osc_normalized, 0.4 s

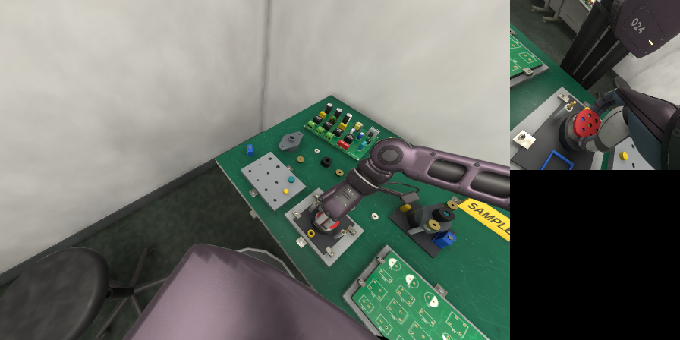R 322 -61 822, 0 1 -100, -91 40 0, 44, tips 13 10 105, 20 67 105, 5 67 105, -8 36 47, -18 35 43. Base. Camera 111 34 1258, 47 28 -84, 51 -86 0

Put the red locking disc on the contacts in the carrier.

[0.000, 0.000, -0.030, 0.000, 0.000, 0.000, 0.28, -0.010, 0.004, 0.002, 0.000, 0.000, 0.000, 0.000, 0.000, 0.000, 0.000, 0.000, 0.000, 0.000, 0.000, 0.000, 0.000, 0.000, 0.000]
